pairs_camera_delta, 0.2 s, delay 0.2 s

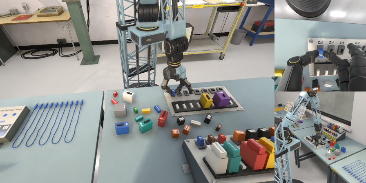R 207 -6 796, 13 72 68, 99 -16 -2, 9, tips 0 -16 175, 30 95 177, 0 17 178, -30 94 176. Camera 585, -3 -73 -68

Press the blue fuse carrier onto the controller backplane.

position x=+0 y=-10 z=-9 rotation rx=+0.1 ry=+0.0 rz=+0.0 grip=+9 thumb thumb_x=+0 thumb_y=-6 thumb_z=+0 index index_x=+0 index_y=+2 index_z=-1 middle middle_x=+0 middle_y=+5 middle_z=-1 ring ring_x=+0 ring_y=+2 ring_z=-1
